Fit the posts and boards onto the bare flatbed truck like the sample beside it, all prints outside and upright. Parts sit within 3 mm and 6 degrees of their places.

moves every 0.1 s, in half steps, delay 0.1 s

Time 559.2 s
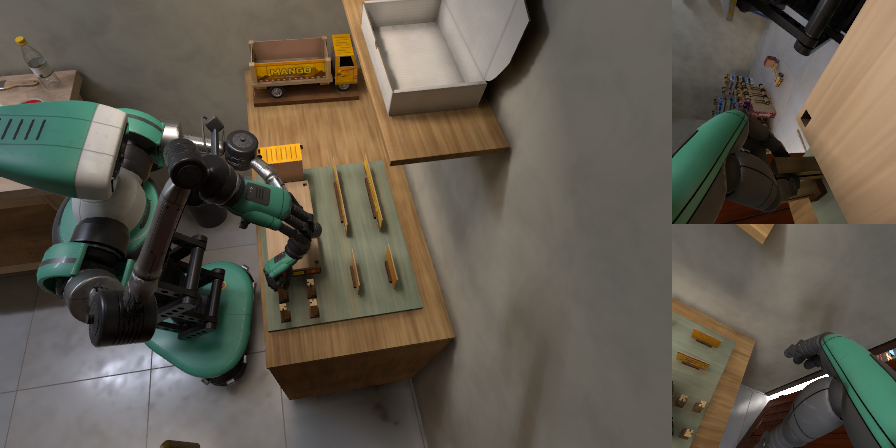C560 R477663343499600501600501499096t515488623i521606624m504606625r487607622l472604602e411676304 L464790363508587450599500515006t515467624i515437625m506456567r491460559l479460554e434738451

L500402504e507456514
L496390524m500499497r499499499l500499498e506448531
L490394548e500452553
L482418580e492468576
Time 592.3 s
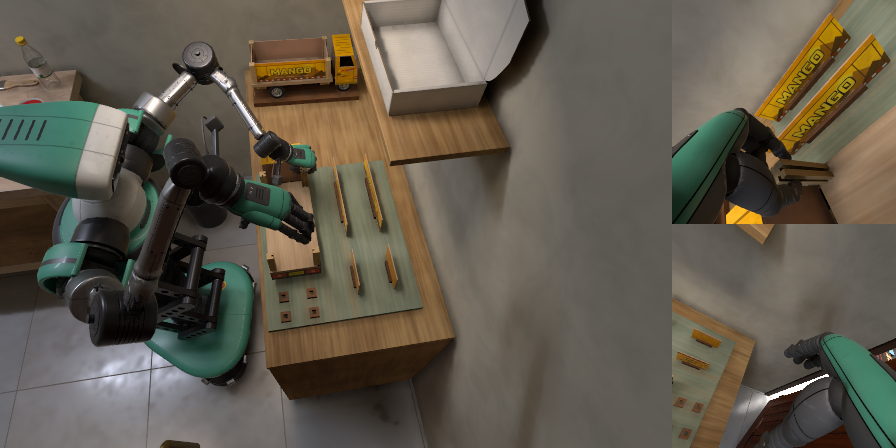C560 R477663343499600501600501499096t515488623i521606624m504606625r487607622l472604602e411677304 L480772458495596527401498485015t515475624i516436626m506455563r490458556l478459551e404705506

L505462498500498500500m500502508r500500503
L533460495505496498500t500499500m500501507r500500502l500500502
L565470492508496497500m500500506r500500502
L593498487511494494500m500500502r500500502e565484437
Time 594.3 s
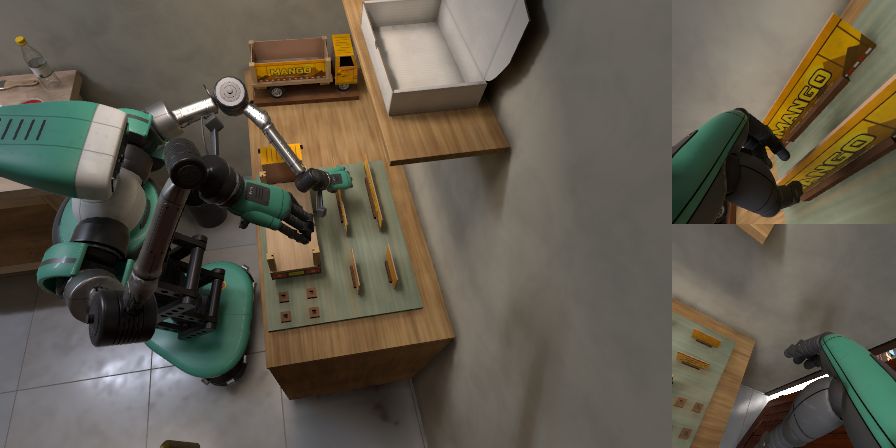C560 R477663343499600501600501499096t515488623i521606624m504606625r487607622l472604602e411676304 L510791454498590543403509476013t515474624i515434626m506457574r490460566l478461560e428713480

L500518500t500496500i500504500
L500508500t500496500i500504500
L500504500t500496500i500505500
Lt499496500
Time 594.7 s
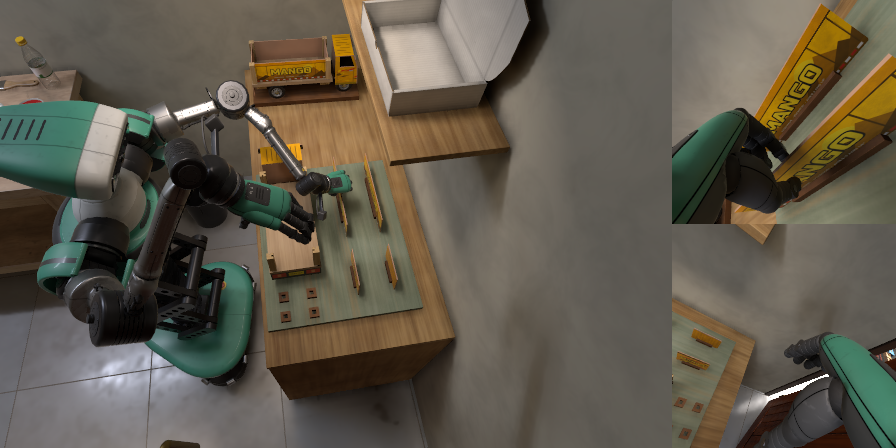C560 R477663343499600501600501499096t515488623i521606624m504606625r487607622l472604602e411676304 L510795454498590543403509476006t515469624i516440625m506457574r490460566l478461560e429715479

Lt500495500i501505500
Lt500495500i501506500
Lt500495500
Lt500495500
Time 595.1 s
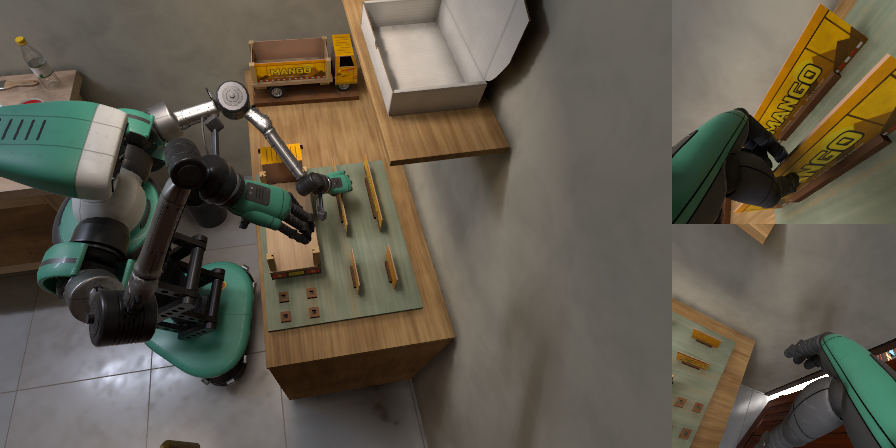C560 R477663343499600501600501499096t515488623i521606624m504606625r487607622l472604602e411676304 L510795454498590543403509476000t515464624i517446626m506457574r490460566l478461560e429715479

Lt500499499i500503499
Lt501495498i501507498m500500499r500500499l501499499
Lt500494497i501509497m500500497r500500497l501500497
L500496500t500493498
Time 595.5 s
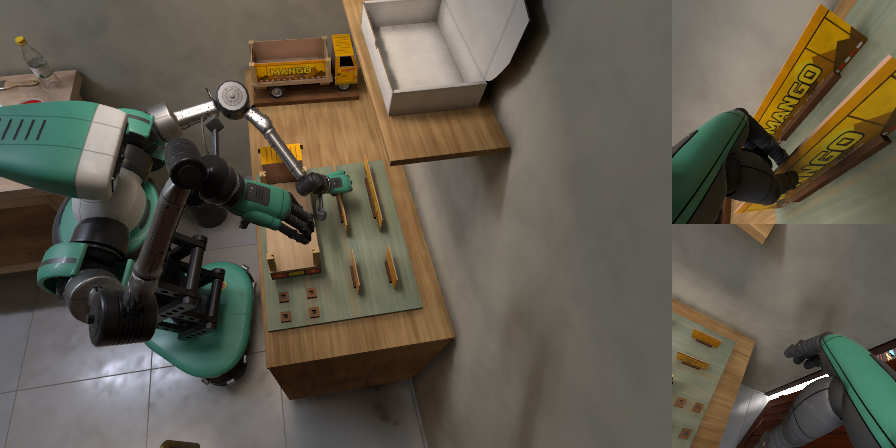C560 R477663343499600501600501499096t515488623i521606624m504606625r487607622l472604602e411676304 L510795454498590543403509476000t515463624i517448626m506457574r490460566l479461559e429715479

L500476500m500500497r500500497l500500497
L500450500i501506498m500500497r500500497l500500497e495474506
L500416500t501493498m500500497e489454510
L498392499
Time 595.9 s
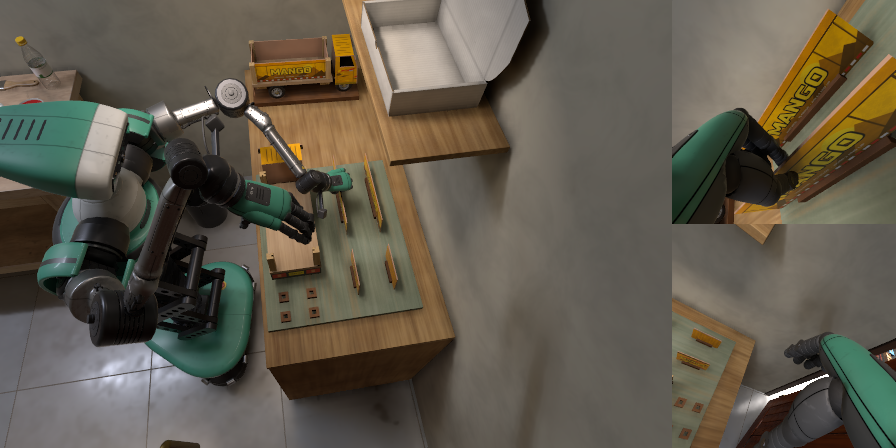C560 R477663343499600501600501499096t515488623i521606624m504606625r487607622l472604602e411677304 L510790454498590543403510476000t515463624i517449626m506457570r490460562l479461556e428713480

L500372500t501493498m500500497r500499498l500499499
L495370498
L480374487501500498500e475444511
L458384470m500499499r500499499l500499499e476442505
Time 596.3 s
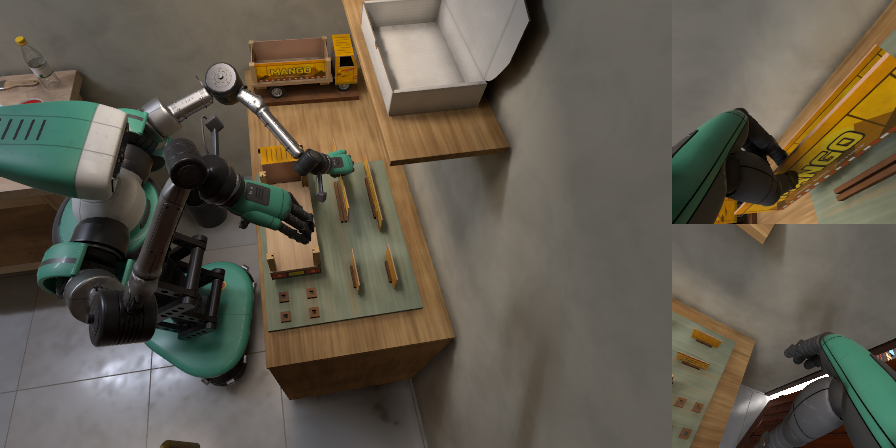C560 R477663343499600501600501499096t515488623i521606624m504606625r487607622l472604602e411676304 L510765454498591542403510476000t515462624i517449626m507457566r490460559l479460554e424703483

L434404453e476450505
L412426441e478460505
L397452432e484464497
L392468428e490468489
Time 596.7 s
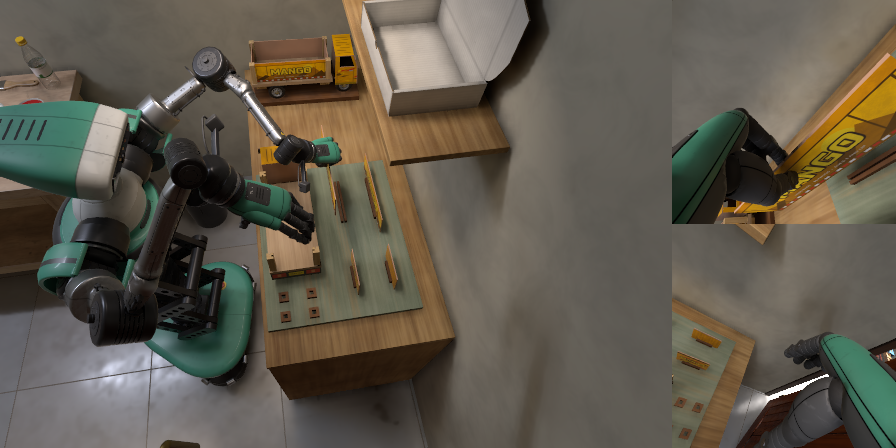C560 R477663343499600501600501499096t515488623i521606624m504606625r487607622l472604602e411676304 L497745445500590543403511476000t515462624i517449626m506456565r490459559l478459553e419692485

L391476425e495472482
L389482424501500503500e499472473
L390482422e497460462
L393484426e486438448
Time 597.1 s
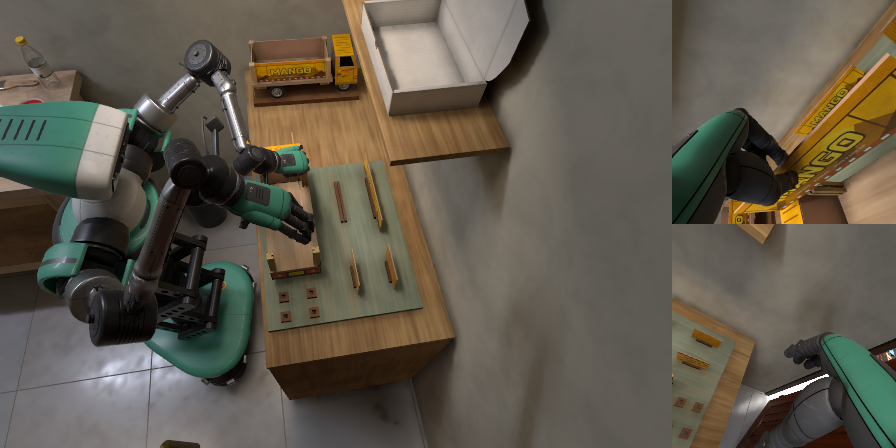C560 R477663343499600501600501499096t515488623i521606624m504606625r487607622l472604602e411677304 L474739430500590543403511477000t515462624i517449626m506456565r490459559l478459553e417685482

L404496435e482436442
L421510447499500502500e485450445
L450526465e491468457
L477534483e498486471
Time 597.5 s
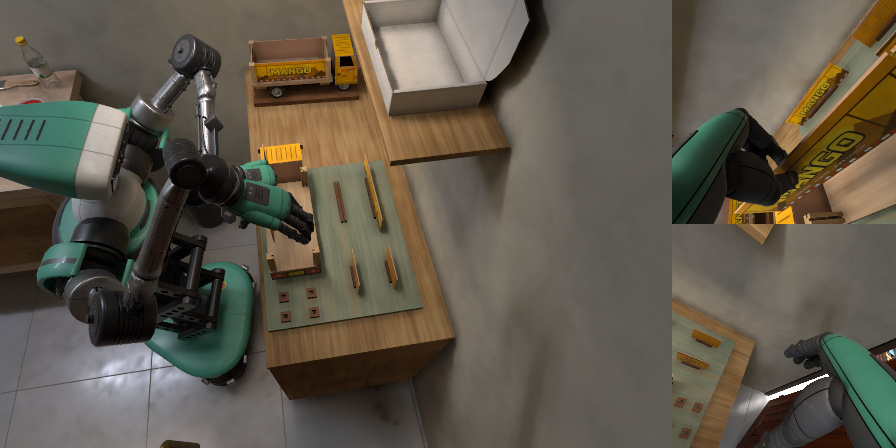C560 R477663343499600501600501499096t515488623i521606624m504606625r487607622l472604602e411676304 L454738417500590544403512477000t515462624i517449626m506456565r490459559l478459553e414674471

L494530495
L500520500
L500514500
L500512500
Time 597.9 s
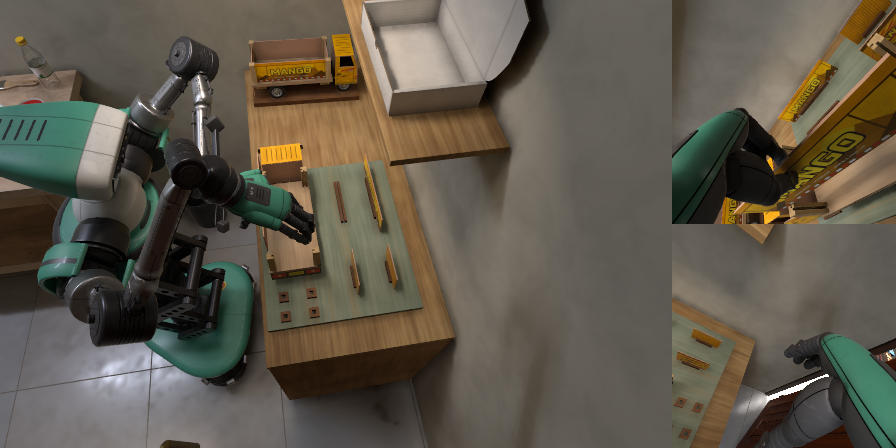C560 R477663343499600501600501499096t515488623i521606624m504606625r487607622l472604602e411677304 L452744415500590544403511477000t515462624i517449626m506456565r490459559l478459553e414672467

L498510499
L500508500
L500506500
L500506500
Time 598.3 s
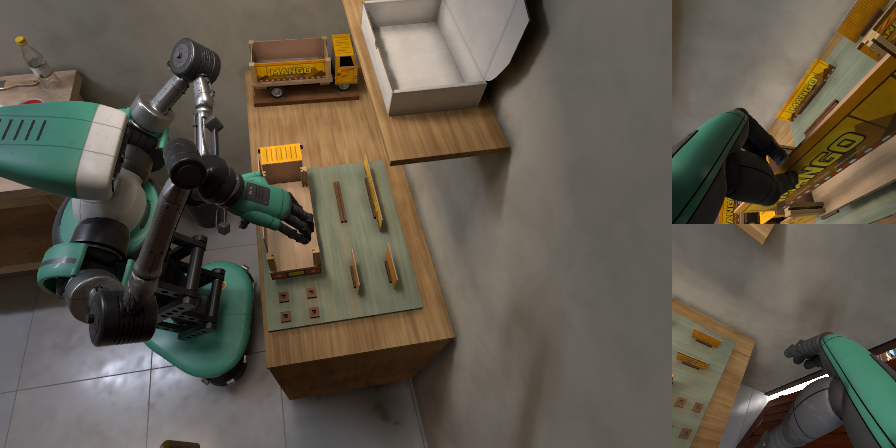C560 R477663343499600501600501499096t515488623i521606624m504606625r487607622l472604602e411677304 L452746415500590544403511477000t515462624i517449626m506456565r490459559l478459553e415673467

hold
hold
hold
hold
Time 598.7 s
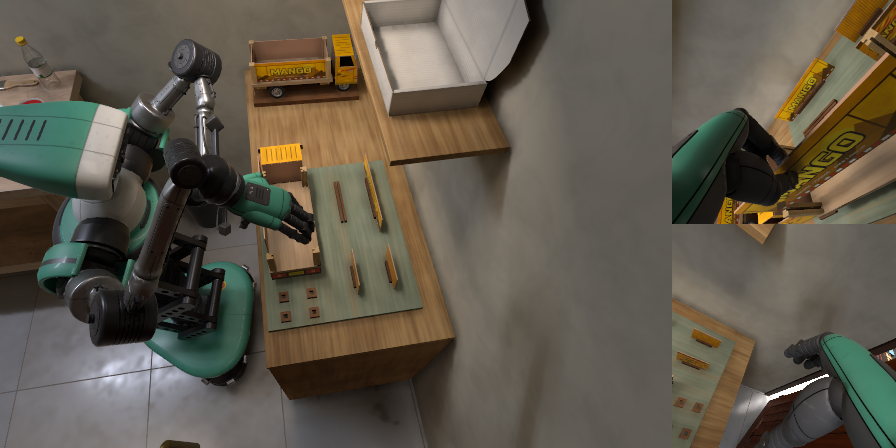C560 R477663343499600501600501499096t515488623i521606624m504606625r487607622l472604602e411677304 L452747415499590544403511477000t515462624i517449626m506456565r490459559l478459553e416674467

hold
L499504502
L501508503
L501510503
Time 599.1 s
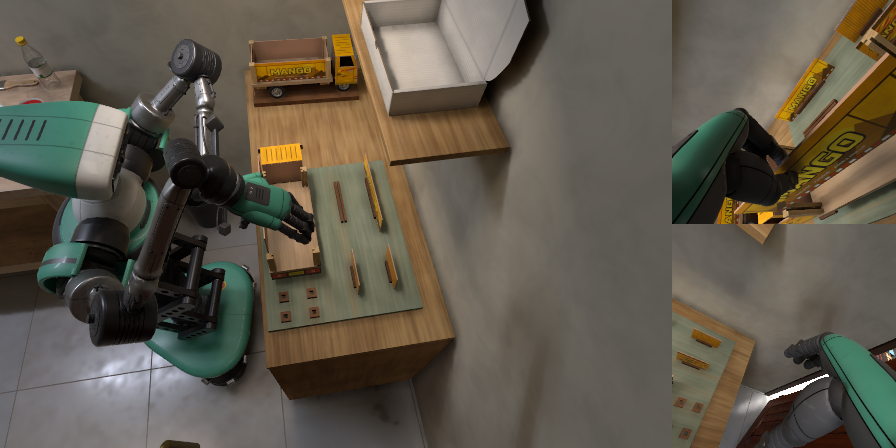C560 R477663343499600501600501499096t515488623i521606624m504606625r487607622l472604602e411677304 L452747415500590544403511477000t515462624i517449626m506456565r490459559l478459553e416674467

L499508502
L499506502
L500508500
L500510500
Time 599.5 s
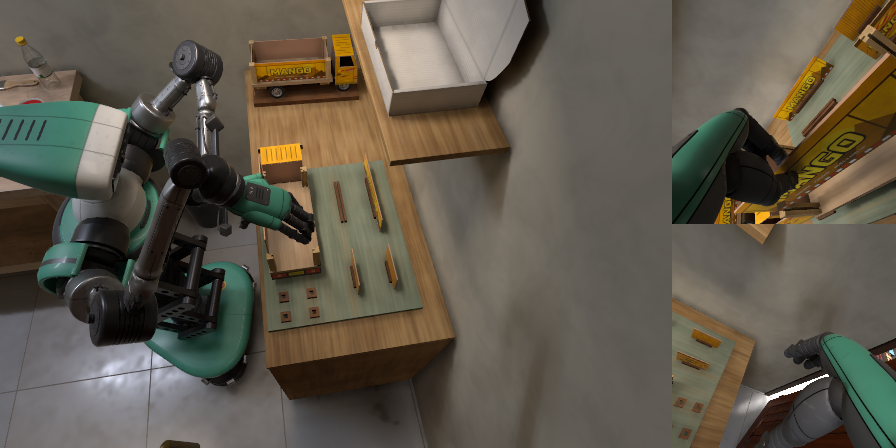C560 R477663343499600501600501499096t515488623i521606624m504606625r487607622l472604602e411677304 L452749416500590544403511477000t515462624i517449626m506456565r490459559l478459553e416674467

L500510500
L500510500
L498508499
hold
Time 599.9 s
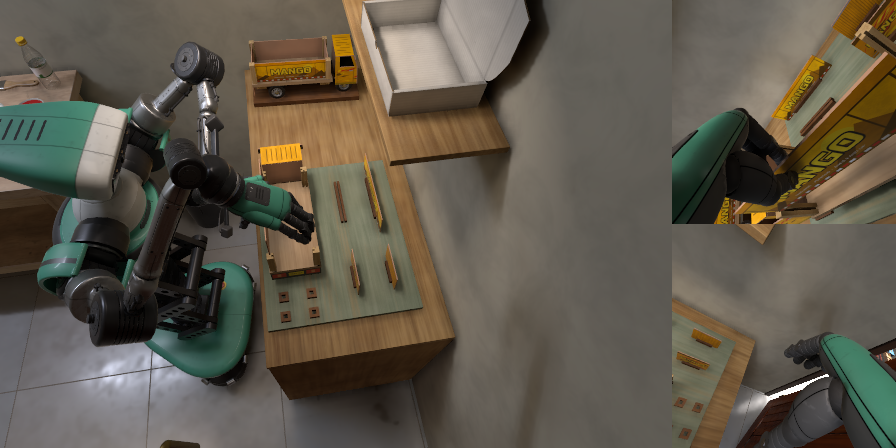C560 R477663343499600501600501499096t515488623i521606624m504606625r487607622l472604602e411677304 L452752416499590544403511477000t515462624i517449626m506456565r490459559l478459553e417675466

hold
L500498500
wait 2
L500496500
hold
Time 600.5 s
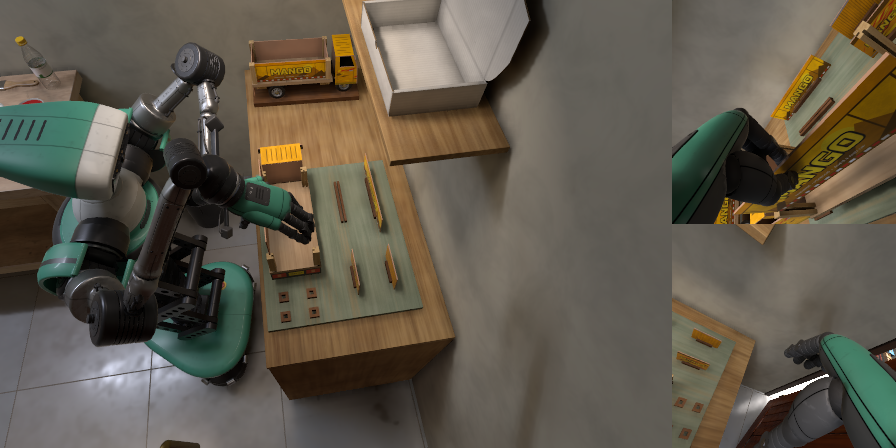C560 R477663343499600501600501499096t515488623i521606624m504606625r487607622l472604602e411677304 L452752415500590544403511477000t515462624i517449626m506456565r490459559l478459553e417675466

L500498500
hold
hold
L499510502
L499520502
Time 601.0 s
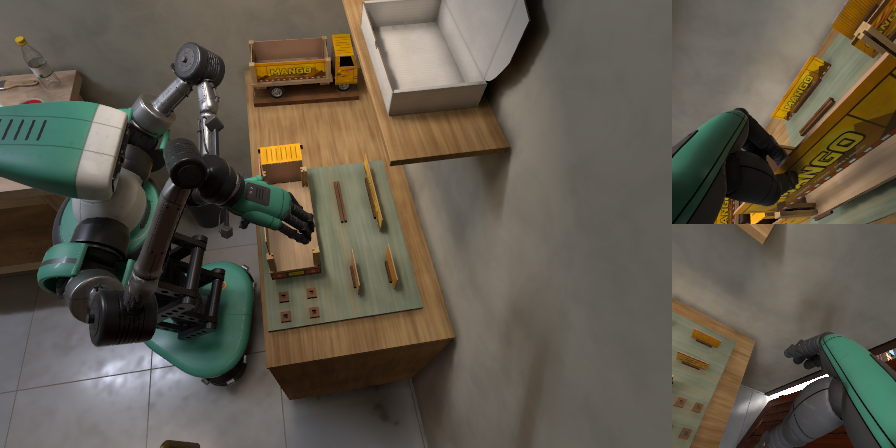C560 R477663343499600501600501499096t515488623i521606624m504606625r487607622l472604602e411677304 L452752415500590544403511477000t515462624i517449626m506456565r490459559l478459553e417675466

L500534500
L500544500e514512484
L500548500e515514481
L498548499e516516483
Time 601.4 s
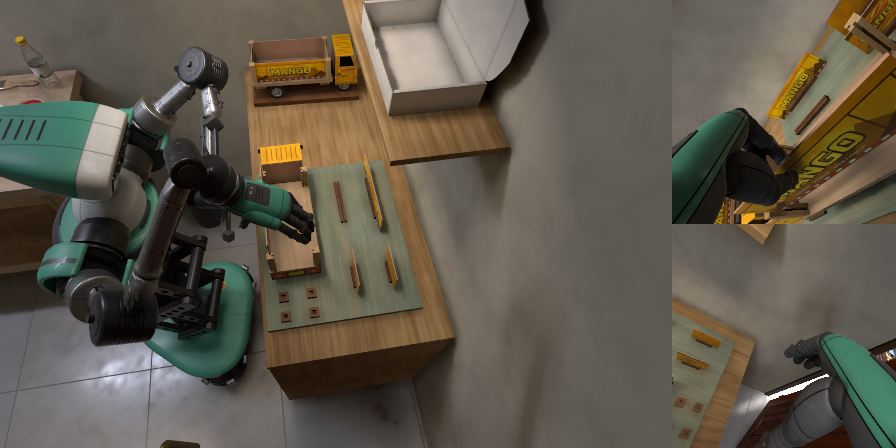C560 R477663343499600501600501499096t515488623i521606624m504606625r487607622l472604602e411677304 L452759416500590544403511477000t515462624i517449626m506456565r490459559l478459553e420678464

L498546499
L498544499
L500534500
L500524500
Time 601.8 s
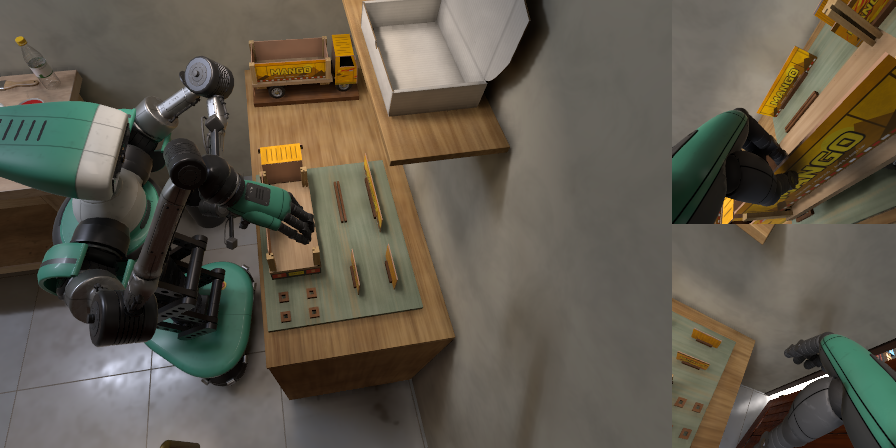C560 R477663343499600501600501499096t515488623i521606624m504606625r487607622l472604602e411677304 L452768416500590544403511477000t515462624i517449626m506456565r490459559l478459553e423681461

L500512500
L497508501
hold
hold
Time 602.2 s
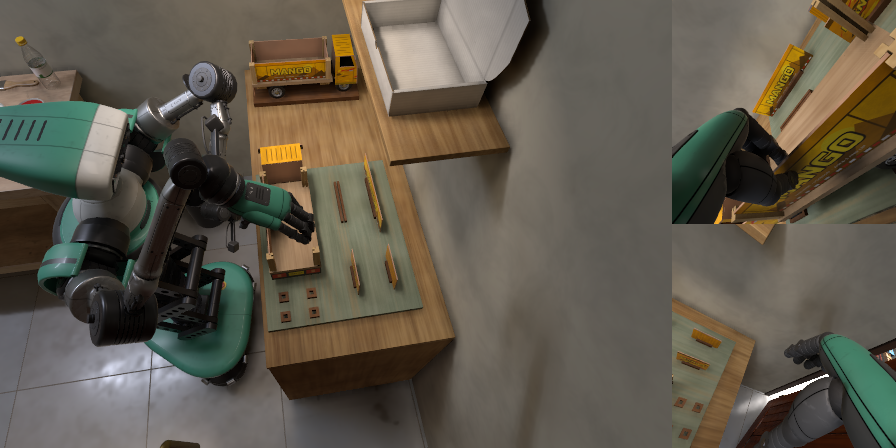C560 R477663343499600501600501499096t515488623i521606624m504606625r487607622l472604602e411677304 L452772416500590544403511477000t515462624i517449626m506456565r490459559l478459553e425683460

L500500500
hold
Lt501494498i501505498
Lt500498500i500502500
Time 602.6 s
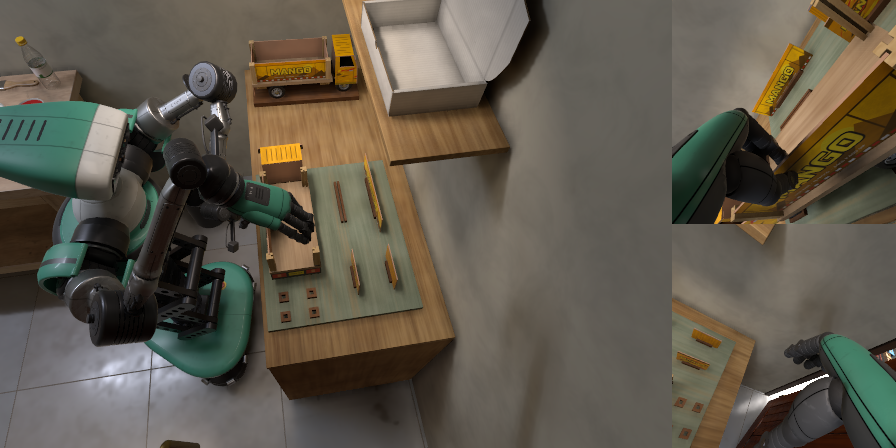C560 R477663343499600501600501499096t515488623i521606624m504606625r487607622l472604602e411677304 L452772416500590544403511477000t515462624i517448626m506456565r490459559l478459553e425683460

L500498500t500501500i500499500
L500496500t500502500i500499500
L500496500t500502500i500498500
L500494500t500503500i500498500
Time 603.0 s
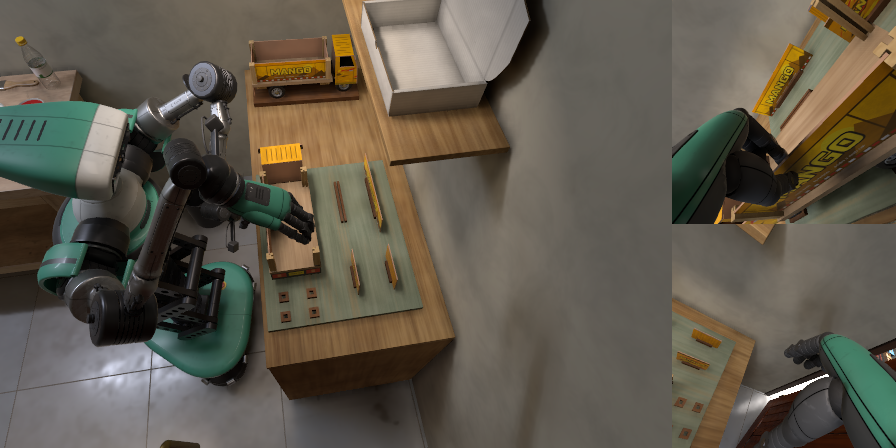C560 R477663343499600501600501499096t515488623i521606624m504606625r487607622l472604602e411677304 L452772416500590544403511477000t515463624i516447626m507456565r490459559l478459553e425683460

L500490500t500505500i499493500m500500501r500500501l500500501
L500474500t500507500i498491500m500502504r500502503l500501504
L500458500t500504500i499492500m500502504
L500438500t500501500m500502504r500502503l501501504e475468517
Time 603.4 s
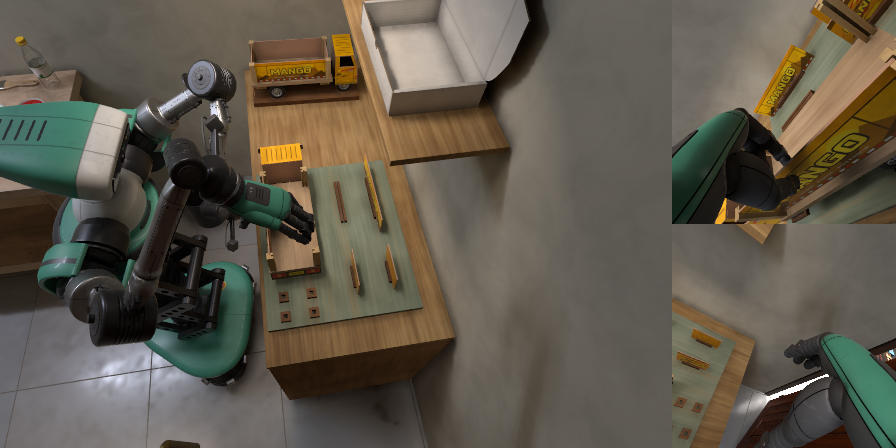C560 R477663343499600501600501499096t515488623i521606624m504606625r487607622l472604602e411677304 L452769416500590544403511477005t515468624i516441626m507456567r490459560l478460554e424682461

L499430502m500500502r500500502l501501503
L499436502m500500502r500500502l500500502
L500454500m500500502r500500502l500500502
L500474500m500500502
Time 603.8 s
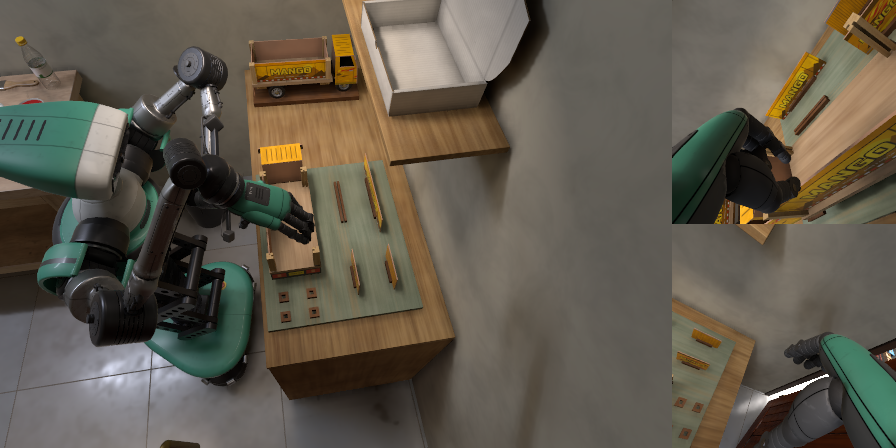C560 R477663343499600501600501499096t515488623i521606624m504606625r487607622l472604602e411677304 L452757416500590544403511477007t515470624i515437626m507458571r491461563l479461559e419677465

L500492500r500500502
Lm500499502r500499501
hold
L500500500r500499501
hold
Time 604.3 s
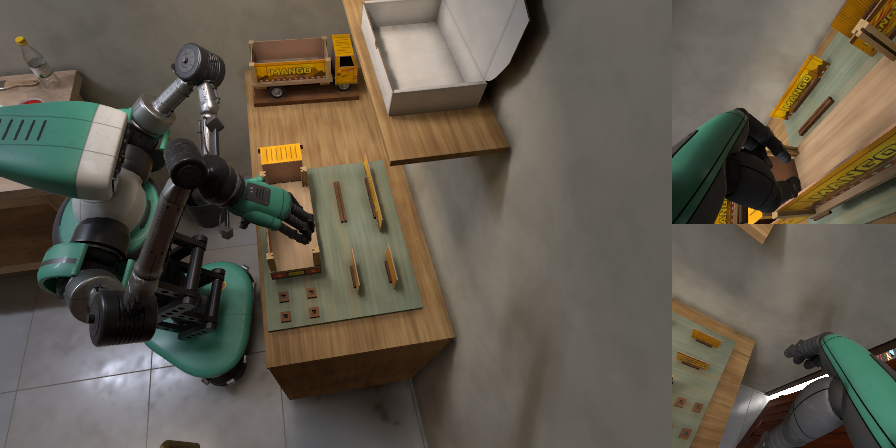C560 R477663343499600501600501499096t515488623i521606624m504606625r487607622l472604602e411677304 L452753416500590544403511477008t515469624i515437626m507457574r491460566l479461560e418676466

R497494501 L500496500
R497484501e497486501 L500484500e510510511
R496468500e495470502 L500468500e518512519
R496452500e492456503 L499454502e517504521
R497446501e492450507 L497448503501500498500e512498518
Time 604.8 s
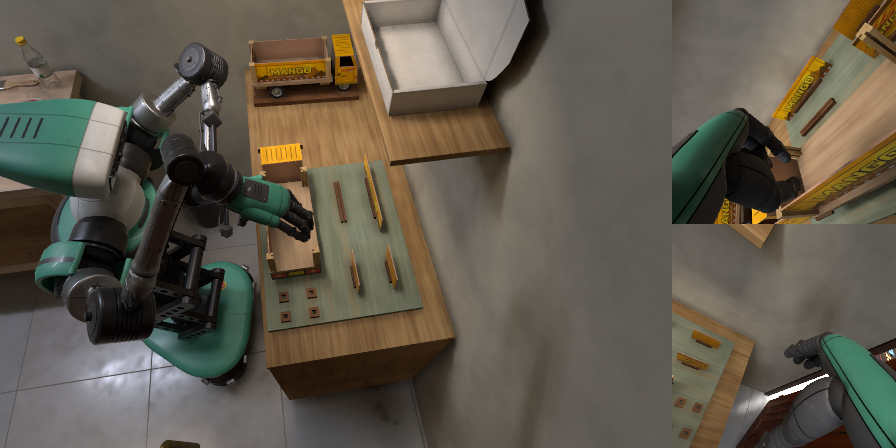C560 R476659343499600501600501499096t515488623i521606624m504606625r487607622l472604602e411673305 L452750416500590544403511477008t515469624i515437626m507457574r491460566l479461560e419677468

R497442501e491446511 L497444501e509494515
R500448500e491448509 L500448500e506490511
R503456499e494454504 L502456501e505486509
R504458500e495456502 L502458501e504486506
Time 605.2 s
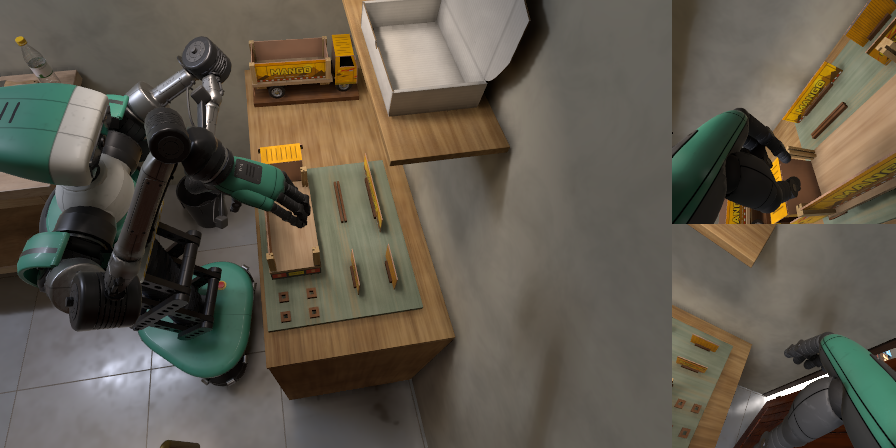C560 R476647343499600501600501499096t515488623i521606624m504606625r487607622l472604602e409662307 L451738416500590544403512477008t515469624i515437626m507457574r491460566l479461560e421675471

R502458501e495456502 L500458500e504486506
R502458501e495456502 L499458502e504490506
R502458501e496458500 L499460502500498500500e506492507
R502460501e496456498 L500460500e506496505
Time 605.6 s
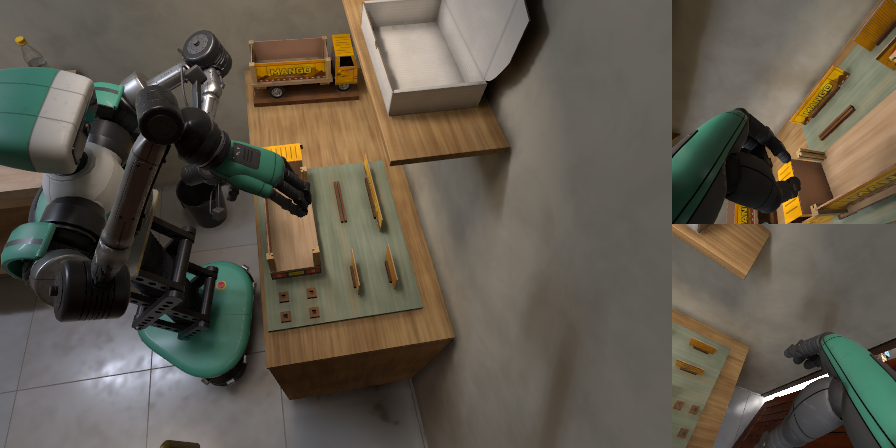C560 R476638343499600501600501499096t515488623i521606624m504606625r487607622l472604602e408652308 L452729416500590544403511477008t515469624i515437626m507457574r491460566l479461560e422672473

R503466499e499462493 L502466501e505490502
R503478499e500472491 L502478501e502486501
hold
hold
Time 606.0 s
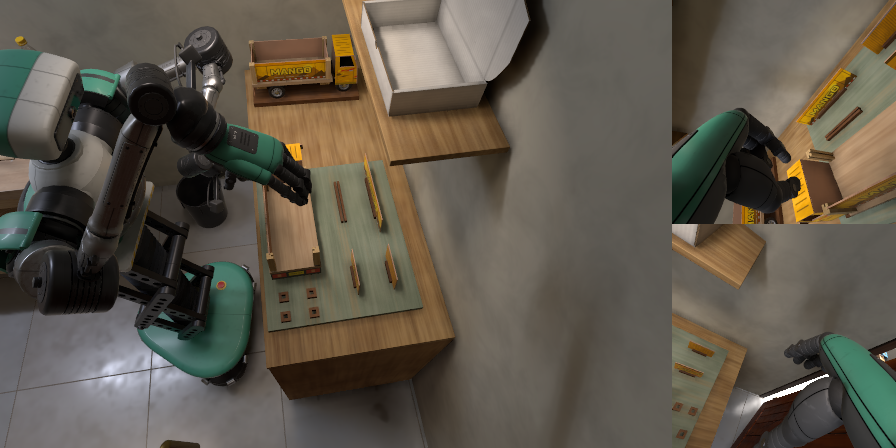C560 R477631343499600501600501499096t515488623i521606624m504606625r487607622l472604602e407644307 L452722416500590544404511476008t515469624i515437626m507457574r491460566l479461560e423670474

hold
hold
hold
B500500499
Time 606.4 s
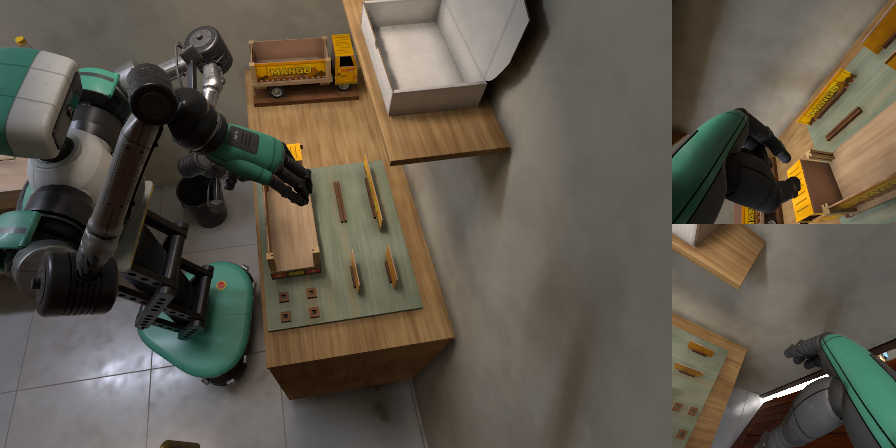C560 R477631343499600501600501499096t515488623i521606624m504606625r487607622l472604602e407644307 L452722416500590544403511476008t515469624i515437626m507457574r491460566l479461560e423670474

B502497491
B504493477
B507488461
B508484448
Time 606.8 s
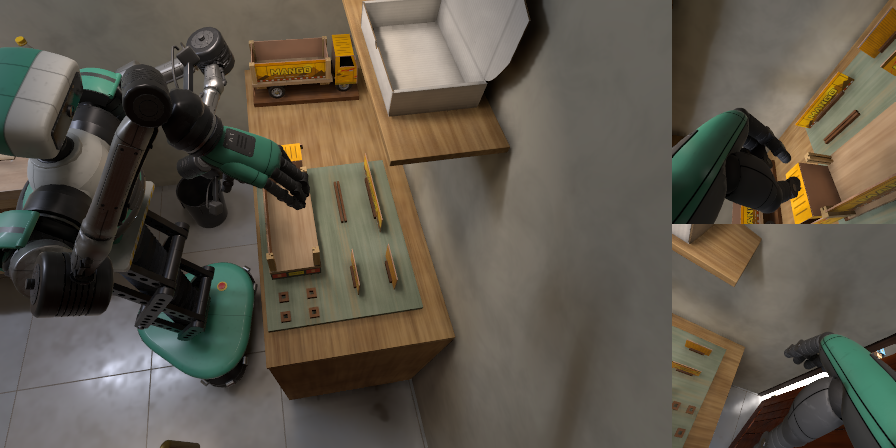C560 R476631339499600500600501496096t515488623i521606624m504606625r487607622l472604602e406644304 L453722413501590544403511479008t515469624i515437626m507457574r491460566l479461560e426670470

B510481438
B511478431
B512477427
R497498501 B512477426
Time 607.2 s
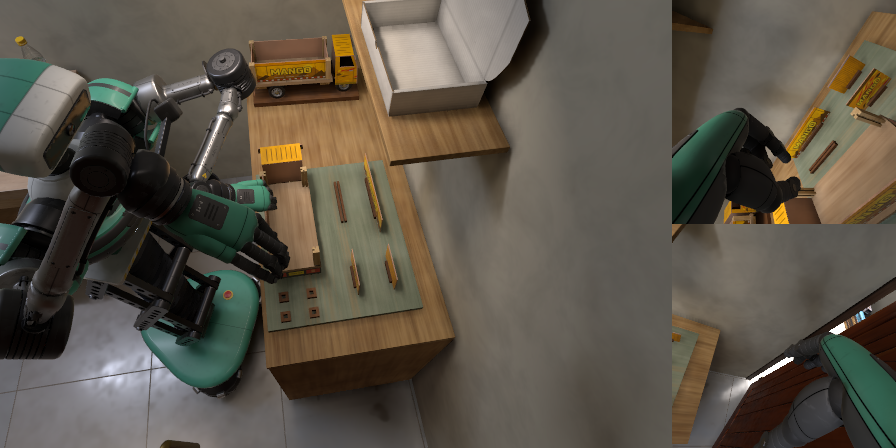C560 R469631310499600501598501479096t515488623i521606624m504606625r487607622l472604602e393644289 L459722386509590543401511496008t515469624i515437626m507457574r491460566l479461560e442670449

B511479430
B510481438
B508484448
B507488461
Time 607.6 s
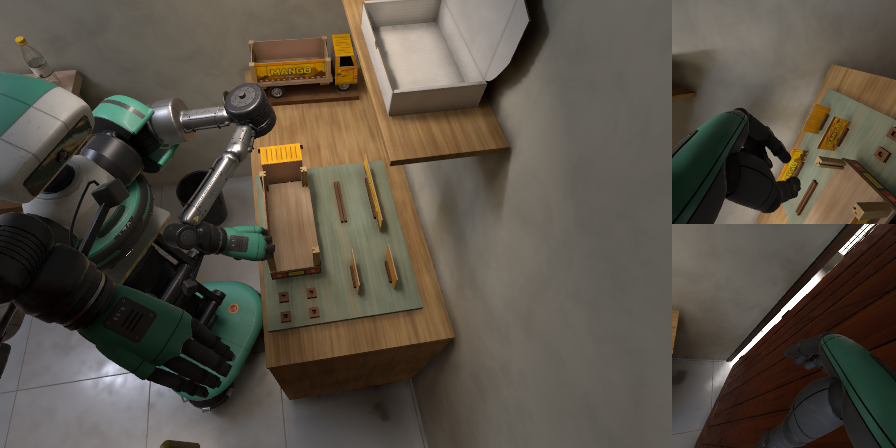C560 R454632278499600501591501460096t515488623i521606624m504606625r487607622l472604602e376644274 L460722355517590541402511516008t515469624i515437626m507457574r491460566l479461560e456670420

B504493476
hold
L501500507
hold
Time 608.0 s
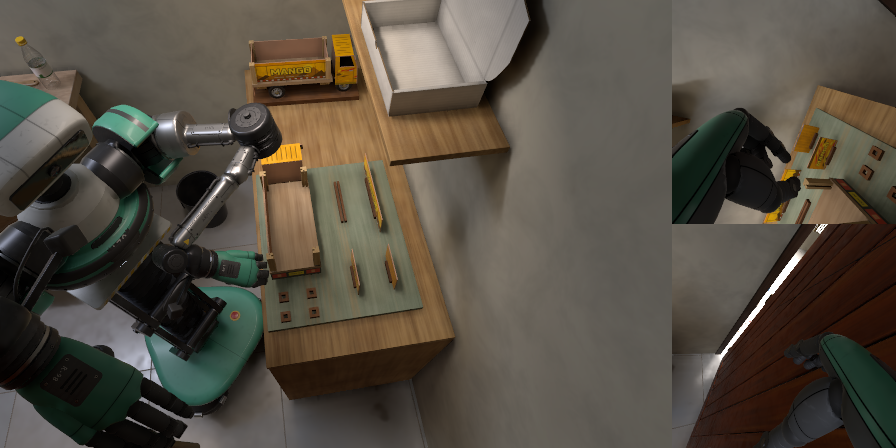C560 R446632267500600501588501452096t515488623i521606624m504606625r487607622l472604602e368644269 L458722343520590539404511524008t515469624i515437626m507457574r491460566l479461560e460670408

hold
hold
hold
hold
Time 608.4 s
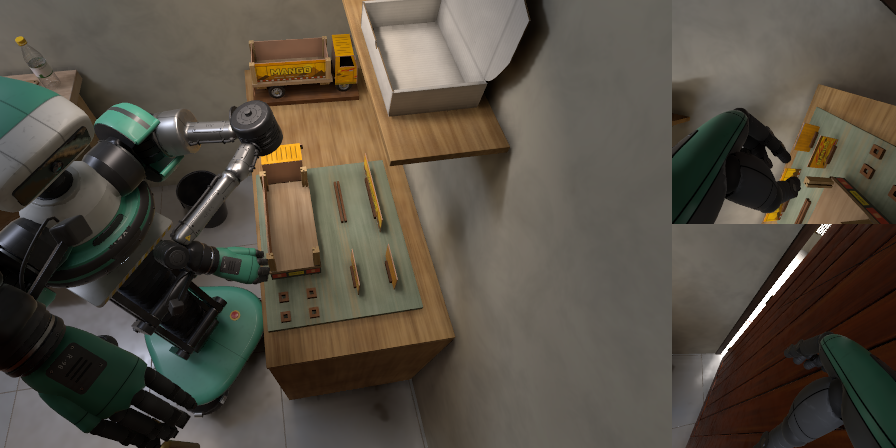C560 R447631269500600501588501453096t515488623i521606624m504606625r487607622l472604602e369644269 L459722345520590539404511524008t515469624i515437626m507457574r491460566l479461560e460670409

hold
hold
hold
L508484506500498500500t500501500e496480509
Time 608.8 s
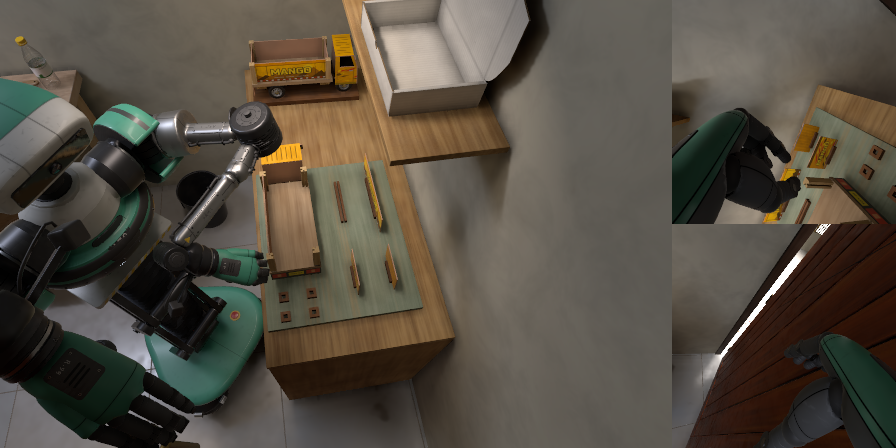C560 R447631268500600501588501453096t515488623i521606624m504606625r487607622l472604602e369644269 L459722344520590539404511524008t515469624i515437626m507457574r491460566l479461560e460670409

L520478509500496500500t500502500i499498500e490460517
L542502523500492500500e494472532
L562540537500490500500e504506541
L577566543500488500500e509528543
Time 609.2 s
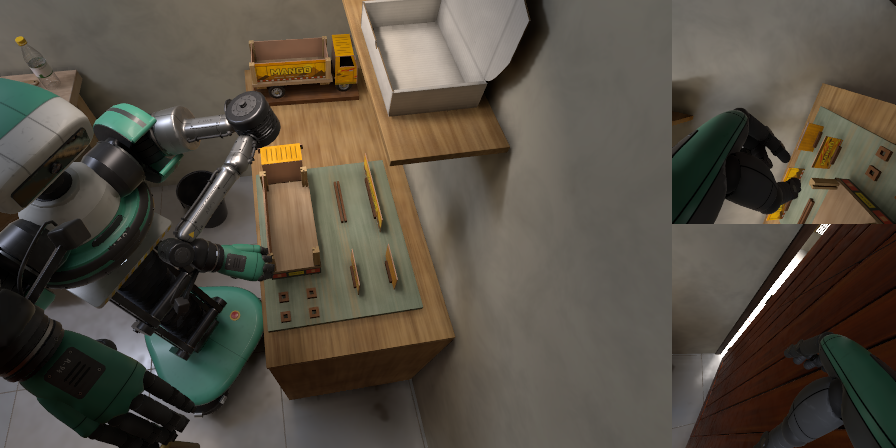C560 R447631268500600501588501453096t515488623i521606624m504606625r487607622l472604602e369644269 L463720347519590540403511521010t515471624i515435626m507457574r491460566l479461560e459665412

L581578545500484500500e511538540
L582582548500482500500e509540535
L581580545500482500500e507536529
L579580544500482500500
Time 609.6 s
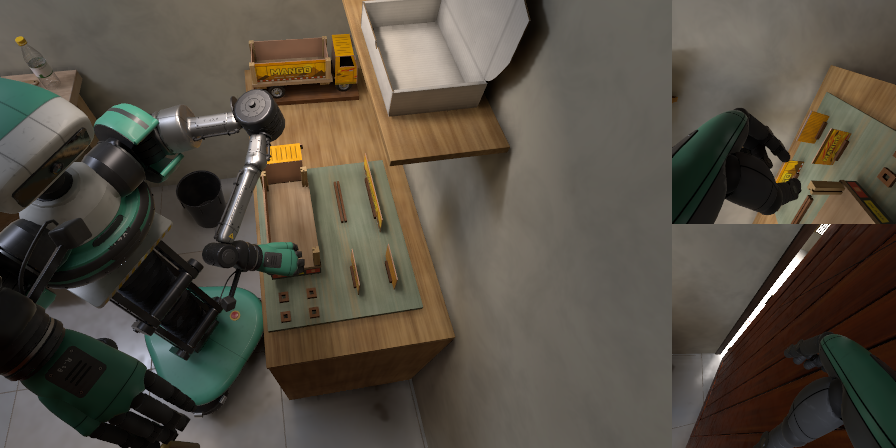C560 R447631268500600501588501453096t515488623i521606624m504606625r487607622l472604602e369644269 L480736356514590541401511510011t515471624i515435626m507457574r491460566l479461560e461672420

L579580544500482500500
L580580547498480499500
L582582548498480499500
L583582546500482500500e503538499
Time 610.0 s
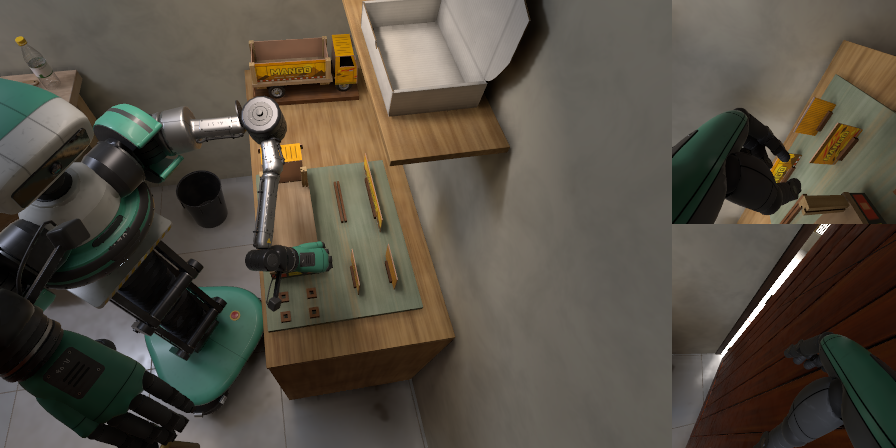C560 R447631268500600501588501453096t515488623i521606624m504606625r487607622l472604602e369644269 L496753365508590543401510496011t515471624i515435626m507457574r491460566l479461560e462681424

L581582545500484500500e502536490
L577580543498484499500e502542486
L573578542498486499500e502542477
L558576532500488500500
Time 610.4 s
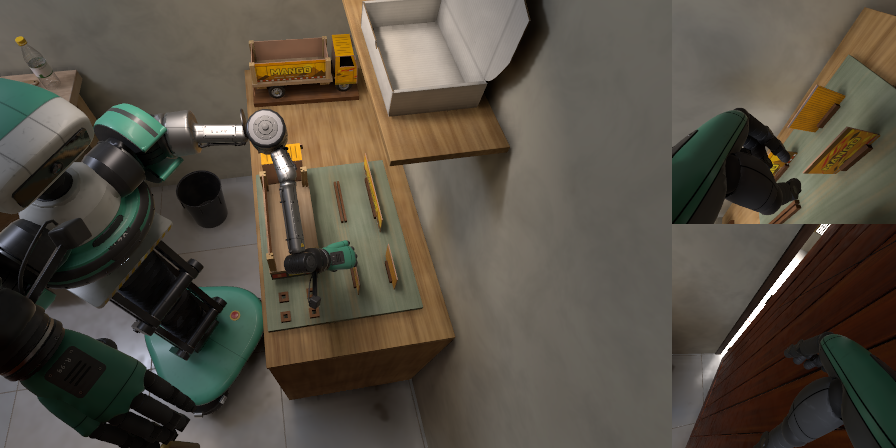C560 R447631268500600501588501453096t515488623i521606624m504606625r487607622l472604602e369644269 L513770375501590543402509483011t515471624i515435626m507457574r491460566l479461560e463689423

L541568521499492497500
L520558509499496497500
L505540502
L500520500500498500500
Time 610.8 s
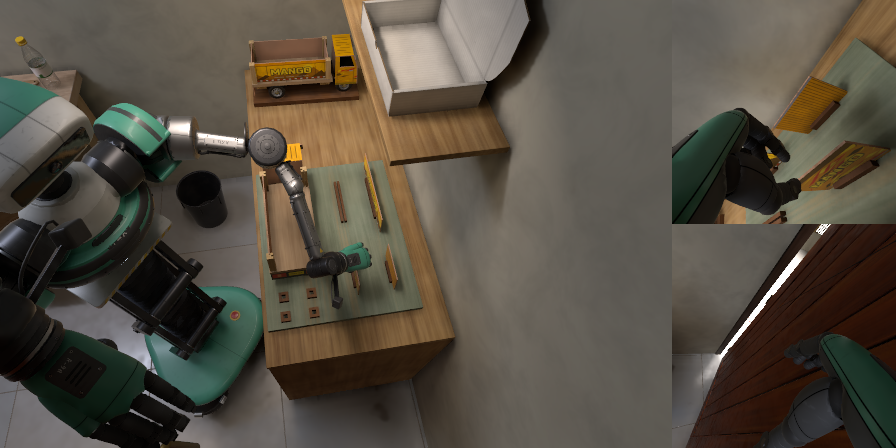C560 R447631268500600501588501453096t515488623i521606624m504606625r487607622l472604602e368644269 L522784380498590543403510477011t515471624i515435626m507457574r491460566l479461560e462698417

hold
hold
hold
L499508497t500496500i500504500
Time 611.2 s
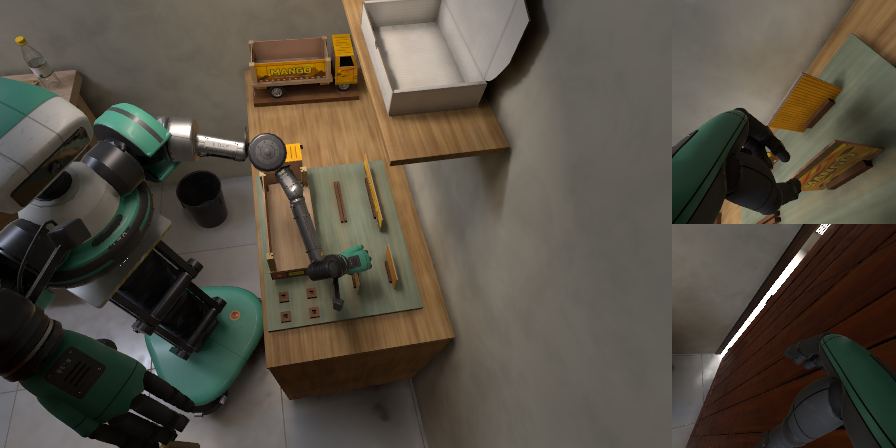C560 R447631268500600501588501453096t515488623i521606624m504606625r487607622l472604602e368644269 L522787380498590543403509476011t515471624i515435626m507457574r491460566l479461560e462700416

L499518497501500498500t500494500i501506500
L499528497i501507500
L500530500t500495500i501507500
L500526500t500495500i500506500
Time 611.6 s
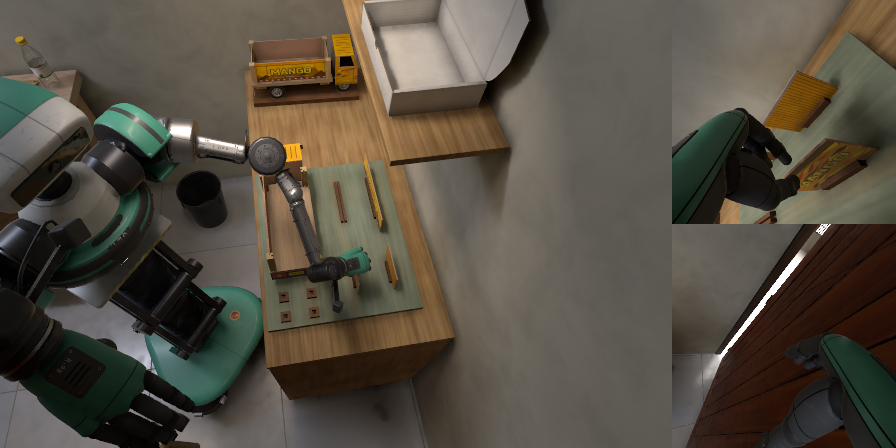C560 R447631268500600501588501453096t515488623i521606624m504606625r487607622l472604602e368644269 L522790380499590544404510476003t515467624i516440626m507457574r491460566l479461560e461702414

L500516500t500495500i501507500
L500508500t500495500i501506499
L500504500t500495500
L500502500t501496499i501505499r499500499l500500499
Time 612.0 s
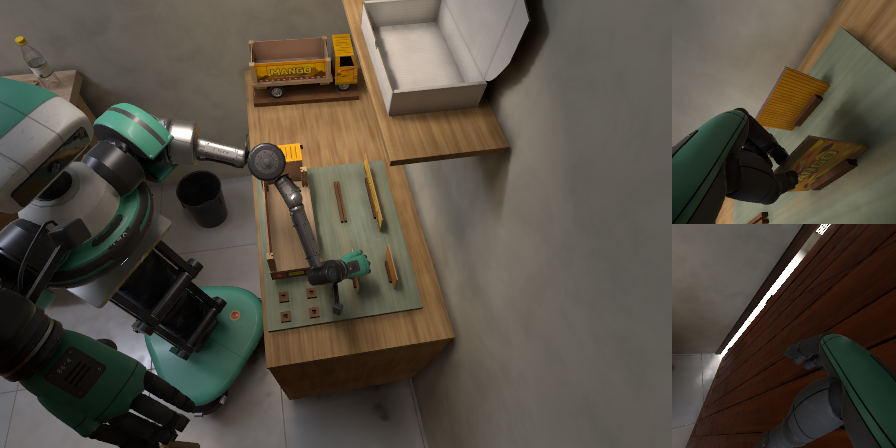C560 R447631268500600501588501453096t515488623i521606624m504606625r487607622l472604602e368644269 L523794380499590544404510476000t515462625i516447626m507457574r491460566l479461560e461705413

Lt501493497i501508497m500500497r499500497l500500497
Ll501500497
Lt501491497i501509497m500500497r500500497
Lm500500497r500500497l501499498
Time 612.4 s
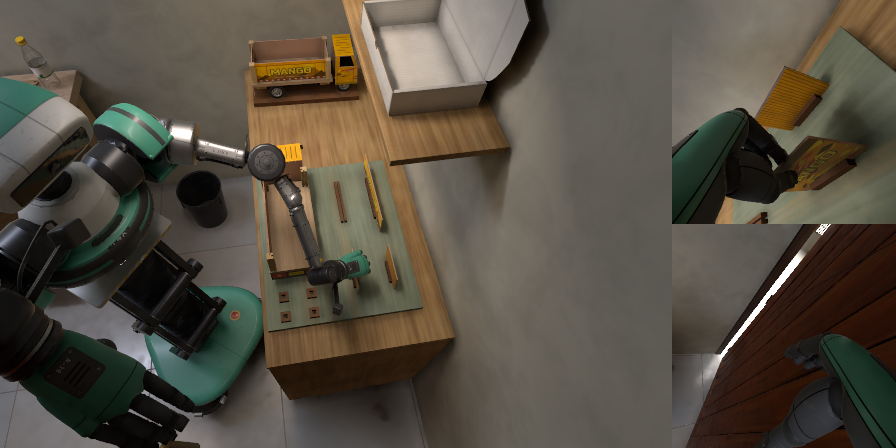C560 R447631268500600501588501453096t515488623i521606624m504606625r487607622l472604602e368644269 L523795380499590544404510476000t514461624i517448626m507457571r490460563l479461557e461705413

Lm500500497l500500498
Lt502492498m500500497r500500497l500500498
Lm500500497r500499497l500500498
L500496500
